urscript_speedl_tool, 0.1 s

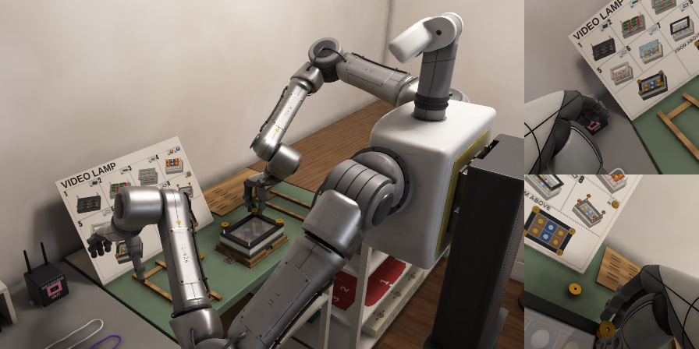R -15 752 1257, -1 100 1, -65 -1 76, 19, tips 15 32 135, 26 67 136, 7 67 135, -11 44 71. L -312 668 865, 0 100 0, 78 0 -63, 104, tips 7 24 126, 25 -126 126, 7 -126 127, -11 -127 123. Base. Camera 830, 0 45 89, 100 -1 0

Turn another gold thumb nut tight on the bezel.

speedl(in_tool([-0.002, 0.004, -0.003, -0.01, -0.01, 0.53]), a=5) # right
rq_move(253) # right
set_thumb([0.020, 0.120, -0.072]) # right
set_index([-0.009, -0.056, -0.021]) # right
set_middle([0.000, -0.056, -0.030]) # right
set_ring([0.000, 0.000, -0.010]) # right
speedl(in_tool([0.000, 0.000, 0.000, 0.00, 0.00, 0.00]), a=5) # left
rq_move(0) # left
set_thumb([0.000, 0.000, 0.000]) # left
set_index([0.000, 0.000, 0.000]) # left
set_middle([0.000, 0.000, 0.000]) # left
set_ring([0.000, 0.000, 0.000]) # left
set_base([0.000, 0.000, 0.00])
